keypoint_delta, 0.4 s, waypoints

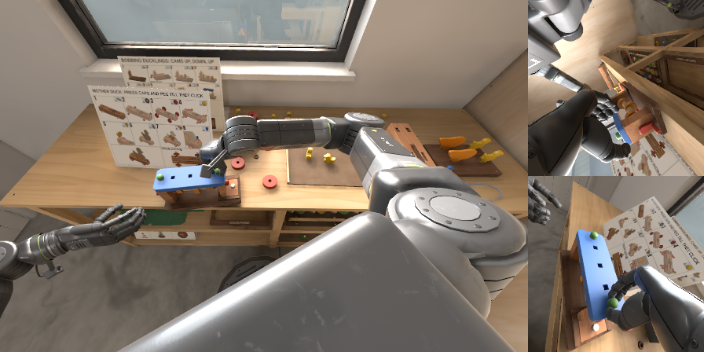R -145 460 325, -4 100 1, -84 -4 55, 16, tips 15 30 124, 24 61 125, 7 62 125, -10 43 56, -22 42 51. L -386 489 196, 26 31 92, -95 -10 30, 59, tips 15 -10 124, 22 -84 125, 4 -84 125, -12 -85 122, -27 -86 109. Base. Head -27 55. Camera 603, 1 83 55, 100 -1 0

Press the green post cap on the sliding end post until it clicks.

R500494501513500490486499508t500493500i500509500m500508500r500498506l500498505 L500500500496499502504501499t500499501i500501500m500500500r500500500l500500500 B500500500 E500500
